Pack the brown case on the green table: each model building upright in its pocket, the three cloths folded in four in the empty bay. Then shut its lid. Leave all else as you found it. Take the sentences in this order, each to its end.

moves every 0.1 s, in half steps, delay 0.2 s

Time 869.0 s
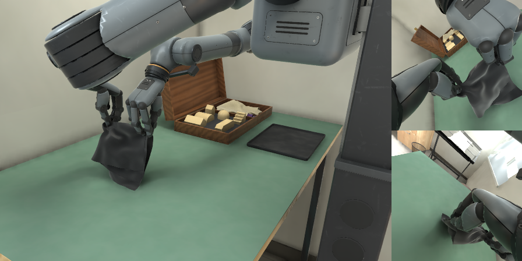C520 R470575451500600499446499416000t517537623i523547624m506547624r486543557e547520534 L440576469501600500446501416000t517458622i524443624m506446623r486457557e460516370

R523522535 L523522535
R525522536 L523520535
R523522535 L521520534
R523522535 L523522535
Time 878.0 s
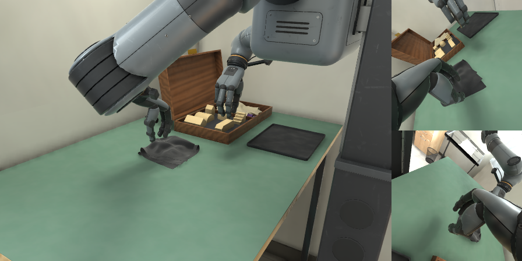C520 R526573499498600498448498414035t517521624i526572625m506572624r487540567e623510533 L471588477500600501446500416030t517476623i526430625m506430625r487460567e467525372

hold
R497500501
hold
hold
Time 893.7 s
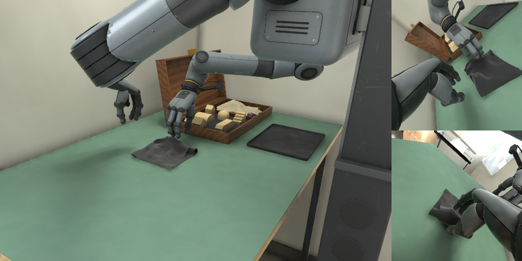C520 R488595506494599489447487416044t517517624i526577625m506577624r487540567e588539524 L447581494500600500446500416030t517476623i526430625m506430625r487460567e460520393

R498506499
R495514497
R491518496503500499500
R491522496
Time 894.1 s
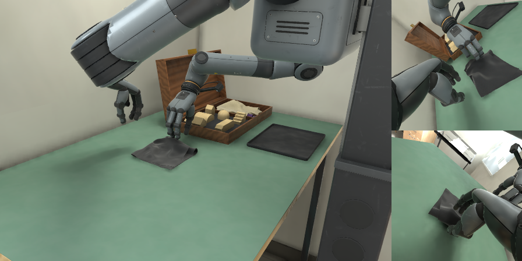C520 R488596506494599489447487416044t517517624i526577625m506577624r487540567e588539524 L447581494500600500446500416030t517476623i526430625m506430625r487460567e460520393

R495524497
R498524499
R500522500
R500518500
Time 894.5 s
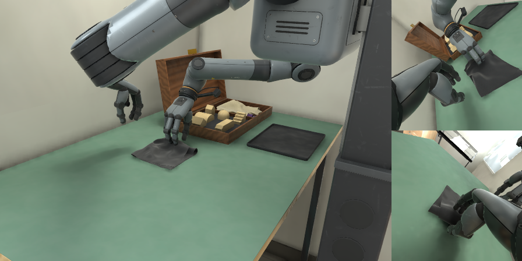C520 R486601505494599490447489416044t517517624i526577625m506577624r487540567e586540523 L447581494500600500446500416030t517476623i526430625m506430625r487460567e460520393

R501510498
hold
hold
hold
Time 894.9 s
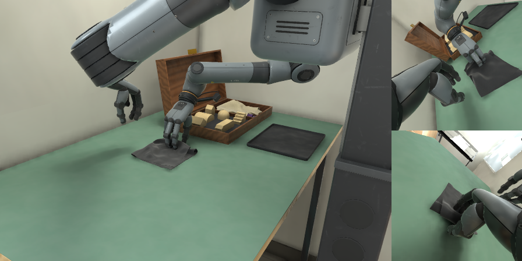C520 R486604505494599490447489416044t517517624i526577625m506577624r487540567e585541522 L447581494500600500446500416030t517476623i526430625m506430625r487460567e460520393

hold
R500502500
hold
R500502500
R500502500
R500502500
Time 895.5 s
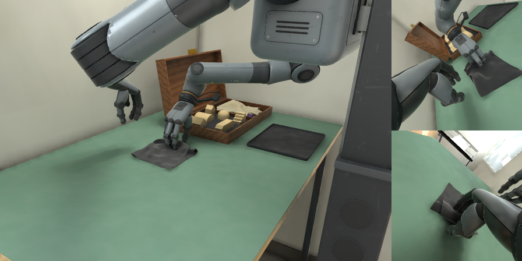C520 R486604505494599490447489416044t517517624i526577625m506577624r487540567e585541522 L447581494500600500446500416030t517476623i526430625m506430625r487460567e460520393

R500502500
R500504500
hold
hold
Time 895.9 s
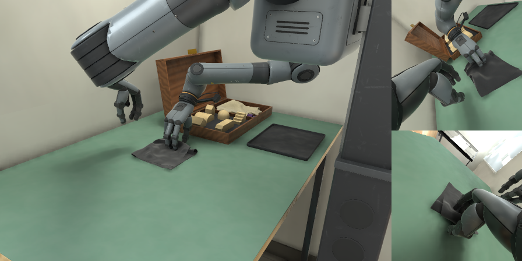C520 R486605505494599490447489416044t517517624i526577625m506577624r487540567e585541522 L447581494500600500446500416030t517476623i526430625m506430625r487460567e460520393

hold
hold
R500502500
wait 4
Rt500506500i499495500m500495500
R499502497
R497502496t500506500i499495500
R496502494500500500500t500506500i499494500m500495500
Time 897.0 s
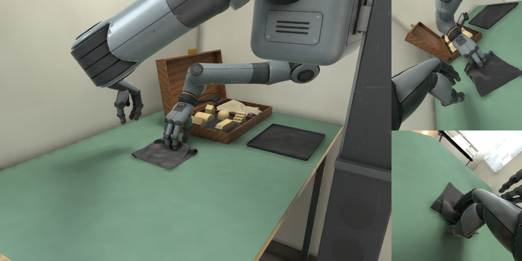C520 R486605505494599491447489416041t517517624i526575625m506574624r487540567e584541522 L447581494500600500446500416030t517476623i526430625m506430625r487460567e460520393

R496502494t500505500i499494500 L500500500
R495502491t500505500i499494500m500495500
R497502492t500506500i499494500m500495500
R497502492i499494499m500495500
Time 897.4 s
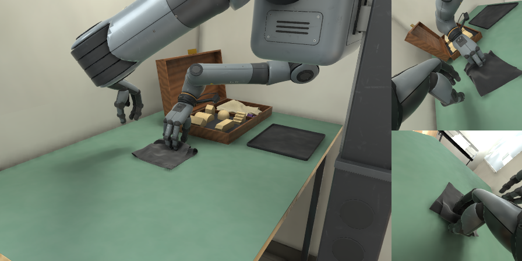C520 R485605504494599491447489416030t517522624i525568625m506569624r487540567e584541521 L447581494500600500446500416030t517476623i526430625m506430625r487460567e460520393

R494502493t500506499i499494499m500495500
R494502493t500507499i499494500m500495500
R495502491t500507499m500495500
R495502491t500505500i500496500m500495500
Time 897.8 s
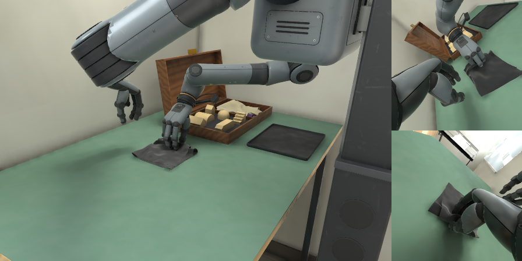C520 R485605503494599491447489416019t517527624i525561624m506563624r487540567e583542521 L447581494500600500446500416030t517476623i526430625m506430625r487460567e460520393

R496502494t500505500i499494500m500495500
R497502496t500505500m500495500
Rt500506500i499494500m500495500
Rt500508499i499493499m500495500
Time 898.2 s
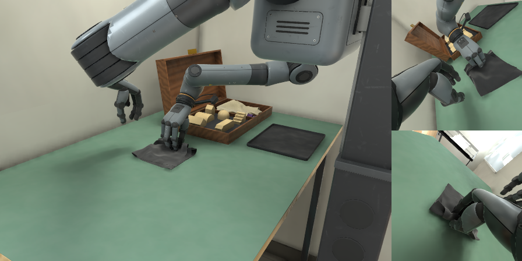C520 R484605502494599491447489416010t517530624i524555625m506557625r487540567e583542520 L447581494500600500446500416030t517476623i526430625m506430625r487460567e460520393

Rt500503499m500495500
Ri500497499m500494500
R500502500t501511497i500496498m500497498
Rt502524493i499490496m500493495r500500498
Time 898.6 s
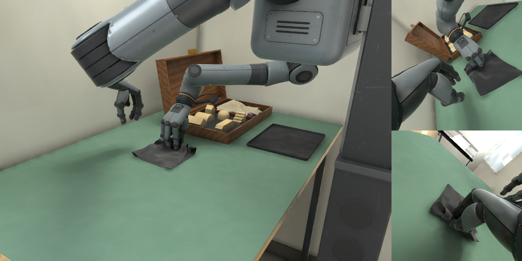C520 R484605501494599490447489416006t516529625i524551625m506552625r487540567e583542520 L447581494500600500446500416030t517476623i526430625m506430625r487460567e460520393

Rt504534487i499485493m500489492r500500497
Rt505535485i499483493m500488492
Rr500500497
Rr500500497
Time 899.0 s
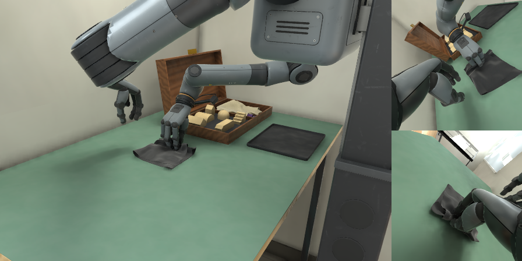C520 R484605501494599490447489416000t516533624i524550625m506550624r487540564e583542520 L447581494500600500446500416030t517476623i526430625m506430625r487460567e460520393

Rt505535484i499483492m500487493
R499502502r500500497
hold
Rr500501497
